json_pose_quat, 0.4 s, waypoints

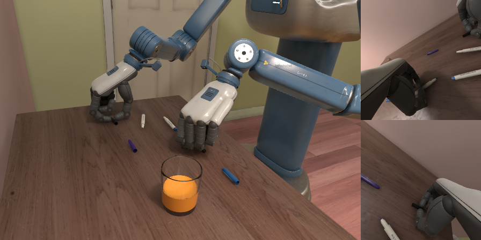R 788 10 -2, 0 0 -100, 100 -8 0, 0, tips 24 51 155, 26 81 157, 9 62 105, -14 57 94, -30 56 84. L 626 263 2, 0 -1 -100, -96 -28 0, 0, tips 24 -51 155, 26 -79 157, 9 -61 105, -14 -57 94, -30 -55 85. Camera 983 772 394, -46 -77 -44, -87 49 6
{"right": {"position": [0.788, 0.010, -0.002], "rotation": [0.002, -0.735, -0.678, 0.000], "gripper": 0.000, "thumb": [0.024, 0.051, 0.155], "index": [0.026, 0.081, 0.157], "middle": [0.009, 0.062, 0.105], "ring": [-0.014, 0.057, 0.094], "little": [-0.030, 0.056, 0.084]}, "left": {"position": [0.626, 0.263, 0.002], "rotation": [0.002, 0.800, -0.600, 0.003], "gripper": 0.000, "thumb": [0.024, -0.051, 0.155], "index": [0.026, -0.079, 0.157], "middle": [0.009, -0.061, 0.105], "ring": [-0.014, -0.057, 0.094], "little": [-0.030, -0.055, 0.085]}}

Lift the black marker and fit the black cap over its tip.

{"right": {"position": [0.787, 0.010, -0.004], "rotation": [0.002, -0.735, -0.678, 0.002], "gripper": 0.001, "thumb": [0.024, 0.052, 0.153], "index": [0.026, 0.078, 0.155], "middle": [0.009, 0.062, 0.101], "ring": [-0.014, 0.057, 0.090], "little": [-0.030, 0.056, 0.081]}, "left": {"position": [0.626, 0.262, -0.004], "thumb": [0.025, -0.055, 0.153], "index": [0.027, -0.074, 0.155], "middle": [0.009, -0.061, 0.102], "ring": [-0.014, -0.057, 0.091], "little": [-0.030, -0.055, 0.082]}}
